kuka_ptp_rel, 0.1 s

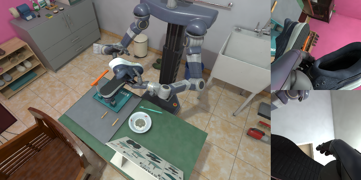R joints 40 43 -38 90 129 -79 -106, 474 -71 416, 41 88 -22, -59 44 67, 96, tips 15 -12 123, 21 106 124, 4 106 125, -12 107 122, -28 105 102. L joints 43 41 -58 88 119 -59 77, 508 17 379, -17 -82 55, -55 54 63, 66, tips 15 -7 125, 21 -87 126, 4 -89 125, -13 -91 121, -28 -90 109. Torso joints 682. Base. Camera 954 458 1039, -45 -40 -80, -62 78 -5

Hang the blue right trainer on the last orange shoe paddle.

R: PTP_REL {A1 -0.18, A2 0.04, A3 -0.04, A4 -0.17, A5 -0.04, A6 0.09, A7 -0.16}
L: GRIP(51.1)
